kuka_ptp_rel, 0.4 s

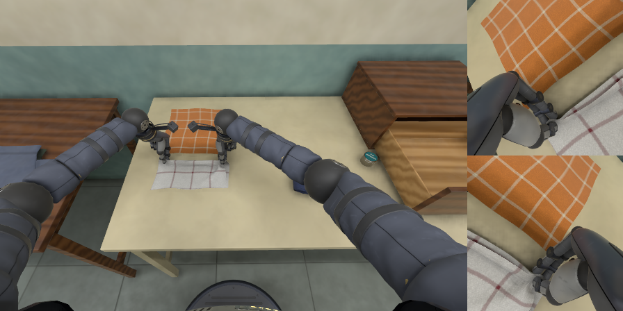R joints 56 -2 -66 51 38 -73 49, 598 42 2, -35 3 -94, 94 2 -35, 0, tips 16 30 123, 23 45 124, 5 44 124, -10 42 58, -22 41 52. L joints 50 36 -58 70 53 -68 24, 600 257 3, -35 -1 -94, -94 7 35, 0, tips 15 -30 124, 23 -45 124, 6 -44 124, -10 -42 57, -22 -41 52. Torso joints 756. Base. Head 0 53. Camera 125 0 640, 61 0 -80, 0 -100 0

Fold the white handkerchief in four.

R: PTP_REL {A1 0.01, A2 -0.25, A3 0.01, A4 -0.69, A5 0.00, A6 0.38, A7 -0.25}
R: GRIP(16.7)
R: SET_thumb({thumb_x -0.5, thumb_y -1.0, thumb_z 1.0})
R: SET_index({index_x 2.4, index_y 19.1, index_z 2.5})
R: SET_middle({middle_x -0.1, middle_y 18.7, middle_z 1.6})
R: SET_ring({ring_x 0.5, ring_y -1.0, ring_z 5.6})
R: SET_little({little_x 0.4, little_y -2.0, little_z 6.9})
L: PTP_REL {A1 -0.03, A2 -0.27, A3 -0.01, A4 -0.56, A5 -0.03, A6 0.26, A7 -0.25}
L: GRIP(16.4)
L: SET_thumb({thumb_x 0.0, thumb_y 2.7, thumb_z 0.6})
L: SET_index({index_x 1.7, index_y -19.1, index_z 2.8})
L: SET_middle({middle_x 0.4, middle_y -19.2, middle_z 1.6})
L: SET_ring({ring_x 0.2, ring_y 2.4, ring_z 8.4})
L: SET_little({little_x 0.2, little_y 1.6, little_z 5.2})
